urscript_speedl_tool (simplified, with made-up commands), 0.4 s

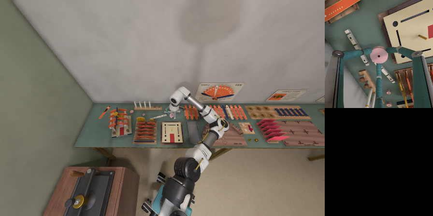R 92 863 557, -2 99 14, -78 7 -62, 40, tips 0 -26 199, 23 14 199, -23 14 199. Base. Head -59 53. Camera 964, 0 80 60, 100 0 0

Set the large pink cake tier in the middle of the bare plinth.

speedl(in_tool([0.157, 0.139, -0.046, -0.03, 0.00, -0.15]), a=5)
rq_move(218)
set_thumb([0.000, 0.000, 0.000])
set_index([0.000, 0.000, 0.000])
set_middle([0.000, 0.000, 0.000])
set_base([0.000, 0.000, 0.000])
set_head([0.00, 0.00])
